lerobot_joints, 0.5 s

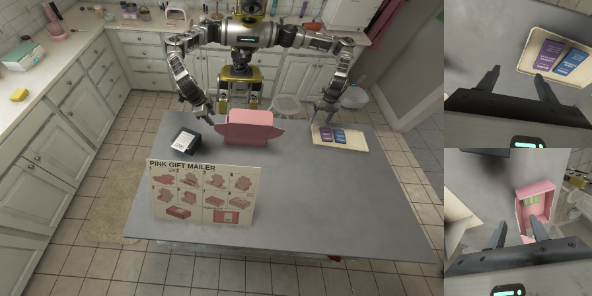R joints 99 28 -96 52 122 -89 -62, 569 -157 1093, -10 41 -91, -99 3 12, 48. L joints 81 80 -86 103 82 -72 22, 440 412 982, 23 -1 -97, 5 100 0, 72. Torso joints 469. Base. Camera 1146 -100 1715, -56 -1 -83, -5 100 3
{"right_j1.pos": 98.8, "right_j2.pos": 27.6, "right_j3.pos": -95.8, "right_j4.pos": 52.0, "right_j5.pos": 121.8, "right_j6.pos": -88.8, "right_j7.pos": -62.1, "right_grip.pos": 44, "left_j1.pos": 80.6, "left_j2.pos": 79.7, "left_j3.pos": -86.5, "left_j4.pos": 103.4, "left_j5.pos": 82.0, "left_j6.pos": -72.5, "left_j7.pos": 22.1, "left_grip.pos": 66, "t1.pos": 468.8, "forward.pos": 0.0, "left.pos": 0.0, "turn_left.pos": 0.0}

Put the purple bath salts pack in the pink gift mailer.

{"right_j1.pos": 98.7, "right_j2.pos": 27.5, "right_j3.pos": -95.8, "right_j4.pos": 51.9, "right_j5.pos": 121.8, "right_j6.pos": -88.8, "right_j7.pos": -62.1, "right_grip.pos": 44, "left_j1.pos": 75.4, "left_j2.pos": 82.1, "left_j3.pos": -86.4, "left_j4.pos": 89.1, "left_j5.pos": 87.2, "left_j6.pos": -67.0, "left_j7.pos": 4.2, "left_grip.pos": 66, "t1.pos": 468.8, "forward.pos": 0.0, "left.pos": 0.0, "turn_left.pos": 0.0}
